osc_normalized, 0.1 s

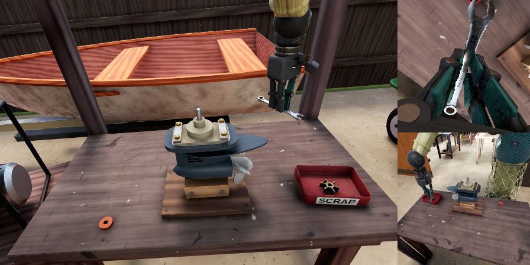R 879 -430 226, 0 0 -100, -67 74 0, 13. Base. Camera 236 -330 553, 80 20 -56, 20 -98 -7

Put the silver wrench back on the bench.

[0.026, -0.091, -0.115, 0.000, 0.000, 0.021, 1.00, 0.000, 0.000, 0.000]
